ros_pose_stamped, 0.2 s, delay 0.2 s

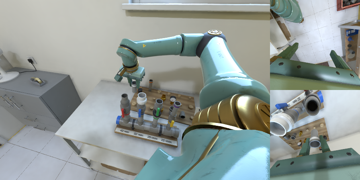R 426 -389 293, 7 -25 -97, 95 32 -1, 31. L 212 580 529, 0 0 -100, 0 100 0, 110. Base. Head -46 40. Camera 106 -61 642, 53 -55 -64, -72 -70 0
right_pose: {position: {x: 0.4265, y: -0.3888, z: 0.2926}, orientation: {x: 0.579, y: 0.805, z: -0.079, w: 0.103}}
right_gripper: {position: 0.0314}
left_pose: {position: {x: 0.2121, y: 0.5796, z: 0.5292}, orientation: {x: 0.000, y: -1.000, z: -0.001, w: 0.002}}
left_gripper: {position: 0.1100}
base: {forward: 0.0000, left: 0.0000, turn_left: 0.000}
head: {pan: -0.800, tilt: 0.698}

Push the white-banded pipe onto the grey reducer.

right_pose: {position: {x: 0.4176, y: -0.3317, z: 0.3476}, orientation: {x: 0.450, y: 0.884, z: -0.062, w: 0.112}}
right_gripper: {position: 0.0000}
left_pose: {position: {x: 0.2122, y: 0.5799, z: 0.5291}, orientation: {x: 0.000, y: -1.000, z: 0.000, w: 0.002}}
